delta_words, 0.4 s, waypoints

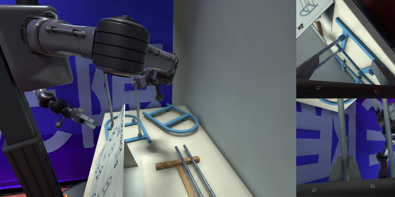R -74 251 754, -64 37 67, -73 0 -69, 11. L -329 479 767, 86 49 -18, -27 71 65, 110. Base. Camera 579, -2 40 91, 100 5 0

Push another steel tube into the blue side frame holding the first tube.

R left 2 down 26 near 1 tipnear 1 tipright 1 close 11 L left 1 B500500500
